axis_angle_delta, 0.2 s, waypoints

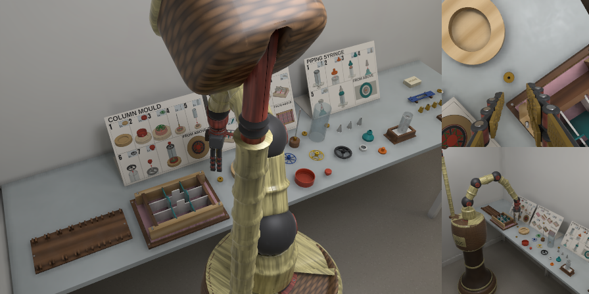R 502 -360 119, 0 1 -100, -50 86 1, 35. Base. Camera -241 515 1317, 46 -55 -69, -77 -64 0

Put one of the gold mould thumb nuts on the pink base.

position: 0.0 -1.7 -3.6; rotation: -0.05 0.01 1.00 9.5
base: 0.0 0.0 0.0
